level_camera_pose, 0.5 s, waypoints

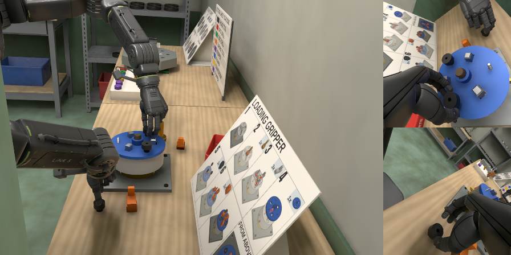R -184 542 738, 6 100 3, -25 -1 97, 33, tips 12 17 104, 20 62 105, 5 63 105, -8 34 55, -18 33 50. L -91 466 961, -8 98 17, -50 -19 85, 29, tips 12 -18 104, 20 -60 105, 5 -60 105, -8 -34 48, -18 -34 44. Base. Camera 1447, 3 43 90, 100 -7 0
R454635435506600503475499597033t500500500i500500500m500500500r500500500l500500500 L477617490492598517450481585029t500500500i500500500m500500500r500500500l500500500 B500500500

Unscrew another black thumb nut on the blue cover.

R454635434506600503475499597033m500499500l501500499 L477617490506598517532482593021t501495500i500503500m500503500r500500507l500501506
